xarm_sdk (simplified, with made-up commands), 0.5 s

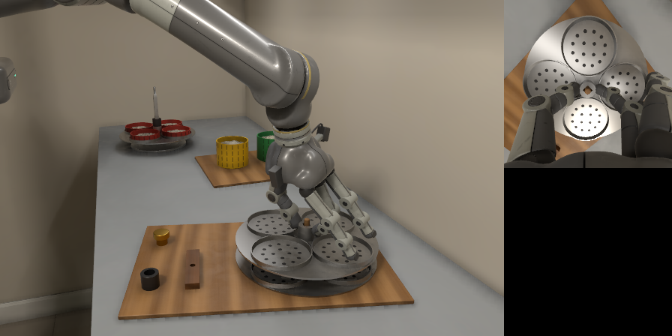R 647 -503 77, 25 13 -96, 44 -90 0, 24, tips 0 -26 175, 30 107 170, 0 22 177, -30 107 170. Base. Camera 277 -1125 434, 37 87 -33, 92 -39 -1
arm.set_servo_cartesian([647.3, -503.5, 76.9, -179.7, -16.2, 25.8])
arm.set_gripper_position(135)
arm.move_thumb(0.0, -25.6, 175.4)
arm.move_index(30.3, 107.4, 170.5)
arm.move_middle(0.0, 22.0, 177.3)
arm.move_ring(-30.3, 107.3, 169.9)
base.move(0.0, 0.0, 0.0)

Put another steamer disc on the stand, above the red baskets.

arm.set_servo_cartesian([644.2, -478.4, 135.4, -180.3, -15.9, 26.5])
arm.set_gripper_position(54)
arm.move_thumb(0.0, -13.8, 171.2)
arm.move_index(30.3, 102.9, 173.0)
arm.move_middle(0.0, 3.4, 170.3)
arm.move_ring(-30.3, 99.3, 174.9)
